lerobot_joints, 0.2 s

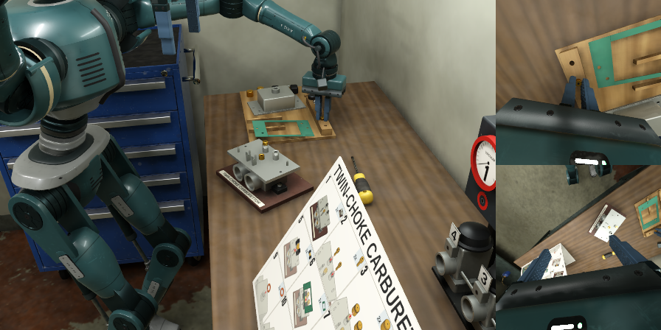R joints 148 31 -115 92 -42 98 -127, 390 -148 411, 0 0 -100, 0 100 0, 110. L joints 93 35 -114 60 -77 73 -77, 586 305 43, -1 1 -100, -99 16 1, 11. Torso joints 418. Base. Camera 738 -925 674, -25 80 -54, 96 26 -5
{"right_j1.pos": 148.1, "right_j2.pos": 31.4, "right_j3.pos": -115.3, "right_j4.pos": 92.3, "right_j5.pos": -42.4, "right_j6.pos": 98.3, "right_j7.pos": -126.9, "right_grip.pos": 100, "left_j1.pos": 92.8, "left_j2.pos": 35.3, "left_j3.pos": -113.6, "left_j4.pos": 60.1, "left_j5.pos": -77.1, "left_j6.pos": 72.8, "left_j7.pos": -76.9, "left_grip.pos": 10, "t1.pos": 417.8, "forward.pos": 0.0, "left.pos": 0.0, "turn_left.pos": 0.0}

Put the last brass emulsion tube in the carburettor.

{"right_j1.pos": 148.2, "right_j2.pos": 31.5, "right_j3.pos": -115.3, "right_j4.pos": 92.5, "right_j5.pos": -42.4, "right_j6.pos": 98.3, "right_j7.pos": -126.8, "right_grip.pos": 100, "left_j1.pos": 95.1, "left_j2.pos": 36.0, "left_j3.pos": -113.2, "left_j4.pos": 61.6, "left_j5.pos": -76.9, "left_j6.pos": 75.0, "left_j7.pos": -76.2, "left_grip.pos": 8, "t1.pos": 417.8, "forward.pos": -0.2, "left.pos": 0.2, "turn_left.pos": 0.0}
